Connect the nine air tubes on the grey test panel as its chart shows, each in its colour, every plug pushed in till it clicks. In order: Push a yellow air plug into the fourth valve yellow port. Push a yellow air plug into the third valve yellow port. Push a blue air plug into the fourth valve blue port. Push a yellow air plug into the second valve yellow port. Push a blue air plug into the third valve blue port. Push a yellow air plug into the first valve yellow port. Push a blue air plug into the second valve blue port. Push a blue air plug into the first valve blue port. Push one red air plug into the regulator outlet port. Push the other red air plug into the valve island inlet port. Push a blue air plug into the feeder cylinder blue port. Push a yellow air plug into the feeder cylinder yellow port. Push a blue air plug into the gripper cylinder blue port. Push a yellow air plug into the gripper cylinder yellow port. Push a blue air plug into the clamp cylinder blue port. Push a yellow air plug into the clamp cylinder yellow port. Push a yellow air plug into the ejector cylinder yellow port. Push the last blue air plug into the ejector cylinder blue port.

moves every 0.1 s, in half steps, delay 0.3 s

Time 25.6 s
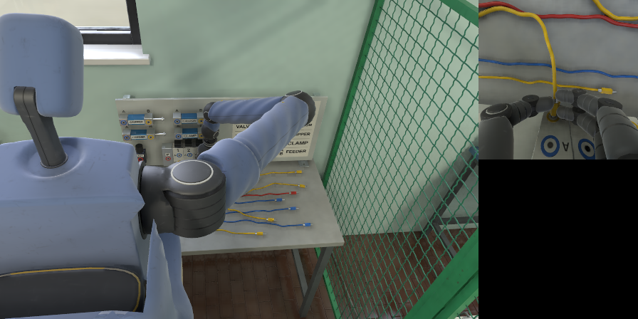C543 R481805568498598519401501484002t500482660i515504661m485508662e556667491

R499496503
R498496510
R496496517
R496494521
R496494526
hold
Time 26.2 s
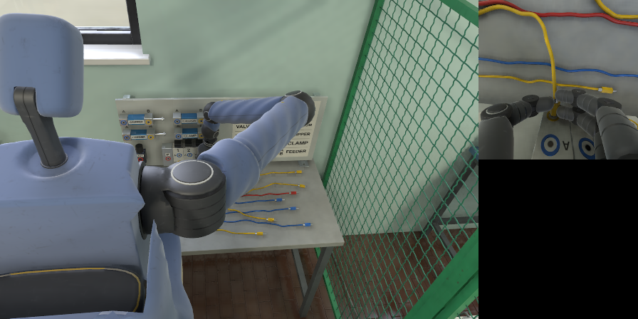C543 R481805568498598519401501484002t500482660i515504661m485508662e556667492

hold
R499496507501502502500i500484489m500480487e495496504
R497494499t500516490i500492492m500487490e502496499
R498496496t500504495i500507497m500502496
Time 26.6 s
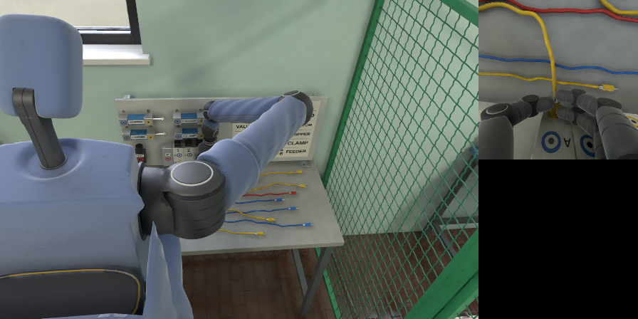C543 R481805570498598519401501484002t500482660i515504661m485508663e554667492

Rt500496499i500517500m500513498
Rt500494499i500515499m500514498
Rt500494501i500512500m500512500
Ri500505500m500505500
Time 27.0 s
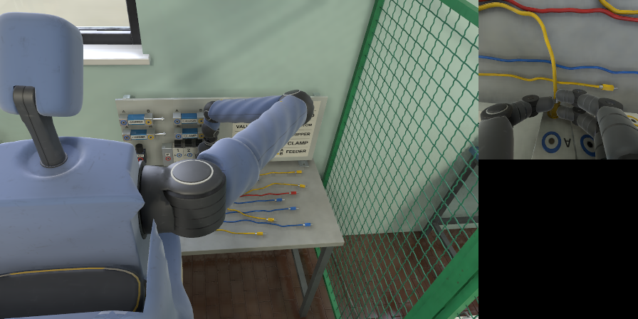C543 R481806570498598519401501484003t500482659i515507661m485509661e555666492

Rt500499500m500501500
R499496498t500501500
Ri500499500m500499500
R499496498
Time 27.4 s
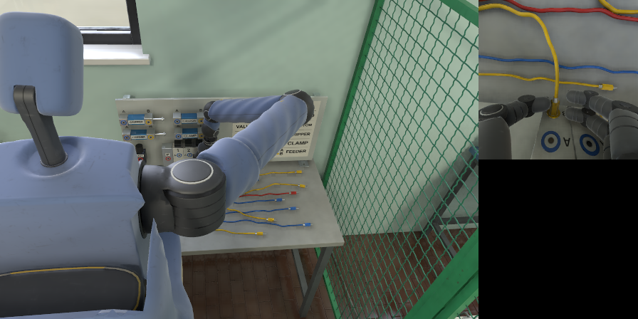C543 R481805570498598519401501485024t500476659i515522660m485523660e555666492

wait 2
R501482487
R503468477
R510458472500502500500
R520456470500508500500
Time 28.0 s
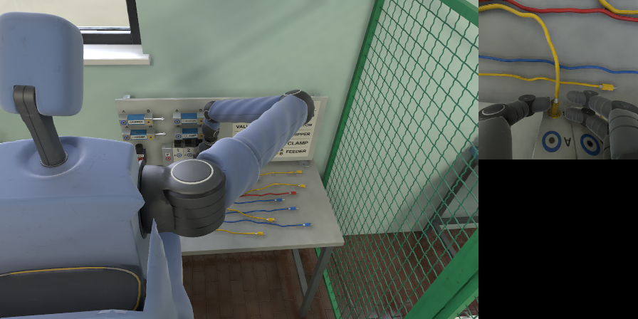C543 R481805570497598519401500485022t500477659i515522660m485522660e555666492

R544472482498518501500
R566492498498526501500e530500479
R579506508498532501500e526502480
R582508509498534501500
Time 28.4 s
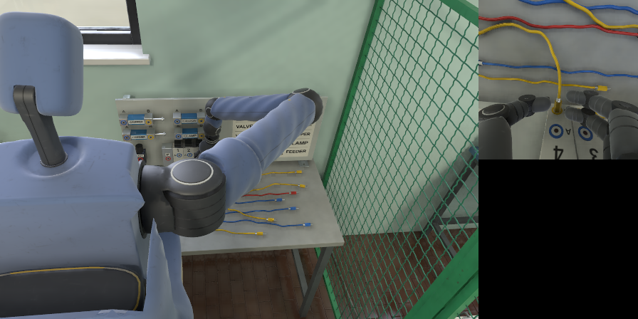C543 R484797564498598520401500488022t500477659i515521660m485522660e562662488

R586508509498536501500
R584508508499534503500
R584506508501534502500e522512480
R582506509500534500500e515510485
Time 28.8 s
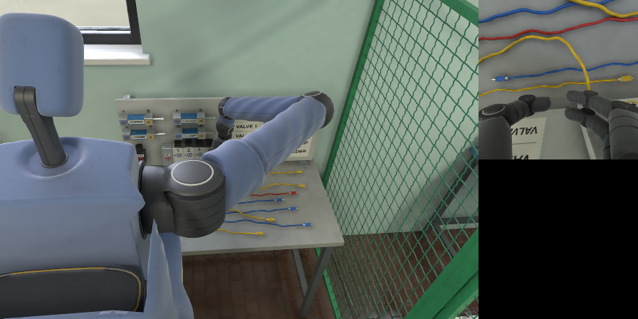C543 R501798566501598519401499511022t500477659i515521660m485522660e569662483

R585506512500536500500e515508485
R583508511501536502500e516510482
R584508510501534502500e515514483
R586508509501534502500e512512486
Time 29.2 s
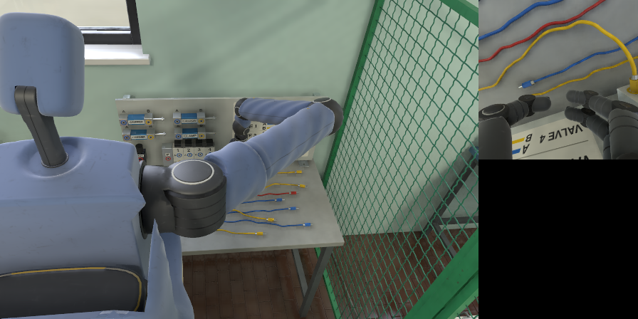C543 R521800568504598517407498537022t500477659i515521660m485522660e576664478

R584508508501534502500
R583506511502534499500
R583506511502534499500
R584506508501534502500
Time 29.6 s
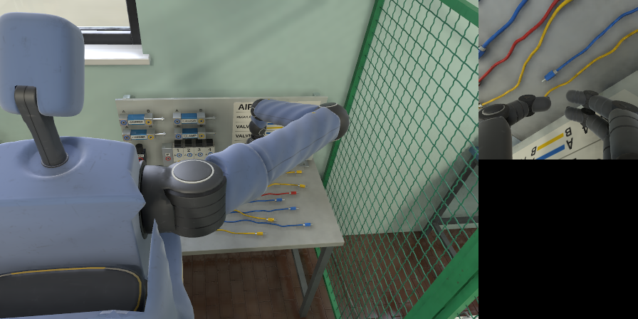C543 R541803571507599515421496561022t500477659i515521660m485522660e580665474

R586506509501536502500e496516500
R584508510502536499500e489516505
R583508511502534499500e487520505
R582506509503534501500e486522508
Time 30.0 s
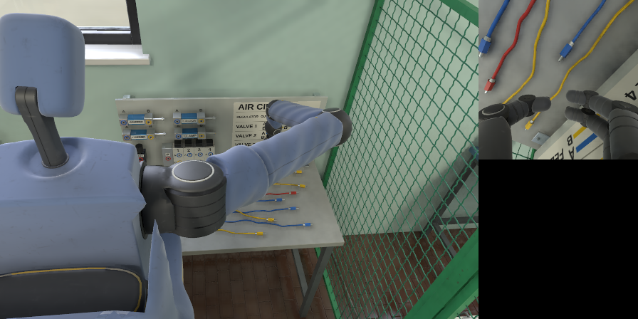C543 R560805574509599513440495580022t500477659i515521660m485522660e582668471

R577504509503532501500
R568502506502528499500
R551502507502522499500
R533500506500514500500m500503501
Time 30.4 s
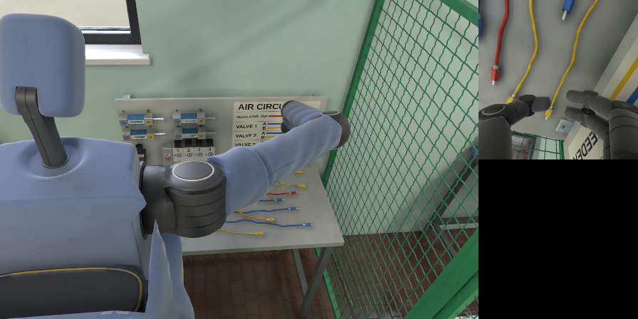C543 R579808577511599511464493593022t500477659i515521660m485522660e581671471

R515498505
R501496502499502498500m500504501
hold
Rm500505501
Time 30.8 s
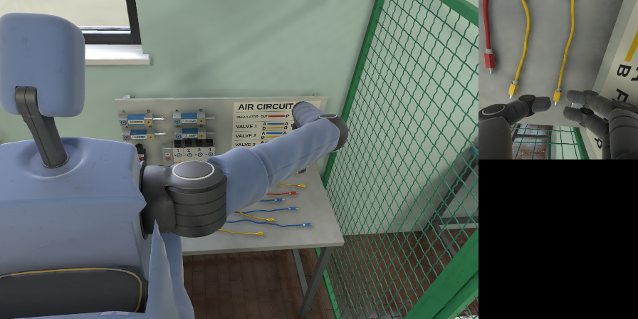C543 R592809579512599511480492598021t500477659i515521660m485519659e580674472

R496498502
R494510502496502500500m500505501
R493522505492504501500m500505501
R492534508489504500500
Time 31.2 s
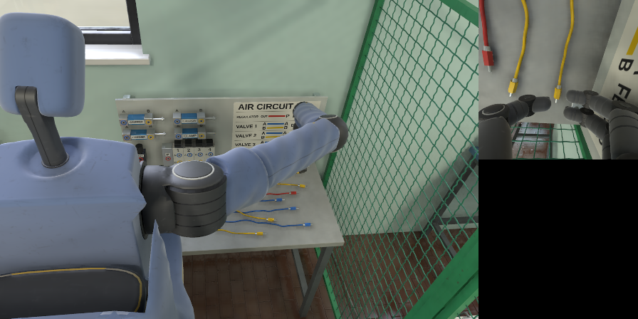C543 R592809579513599511481491598021t500477659i515521660m485520660e580674471

R493538509488502498500
R490536508m500506500
R492532508491500499500
R492528506i500501500m500508501
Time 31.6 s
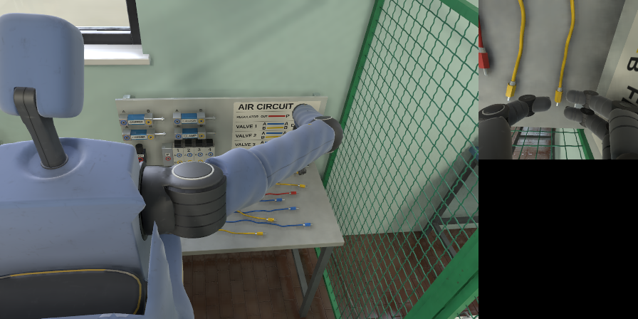C543 R593814579513599510484493598021t500477659i515521660m485520660e576678474

R490524506
R487520505m500509501
hold
Rm500509501
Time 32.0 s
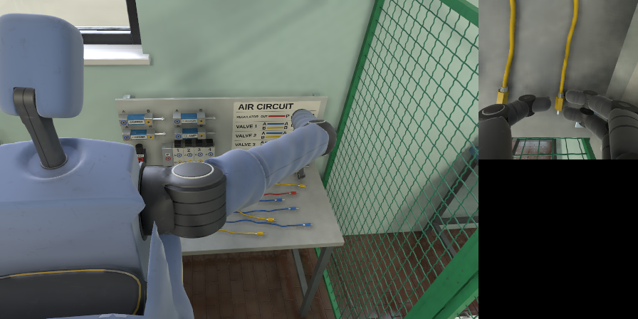C543 R593820579513599510485492599020t500477659i515521660m485519659e573682475

hold
R473502507i500502501
R471492508m500510502
R473476507486498504500
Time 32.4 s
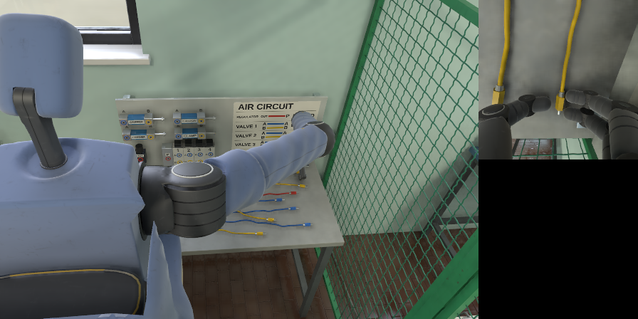C543 R595822579515598511485491599021t500477659i515521660m485520659e572683475

R484454509i500501500m500511502
R485438511m500511501e470474532
R487438510m500512501
R489452511
